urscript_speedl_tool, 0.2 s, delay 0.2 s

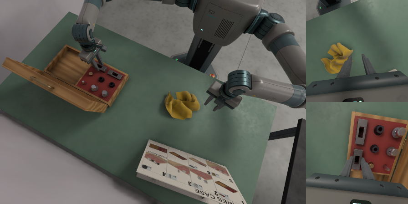R -278 838 515, 1 100 0, -46 0 -89, 32. L 319 760 255, 0 100 0, 80 0 -61, 40. Base. Camera 900, 4 94 33, 100 -4 0

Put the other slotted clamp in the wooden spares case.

speedl(in_tool([0.000, -0.001, -0.019, 0.00, 0.00, 0.00]), a=5) # right
rq_move(255) # right
speedl(in_tool([0.000, 0.000, 0.000, 0.00, 0.00, 0.00]), a=5) # left
rq_move(176) # left
set_base([0.000, 0.000, 0.00])
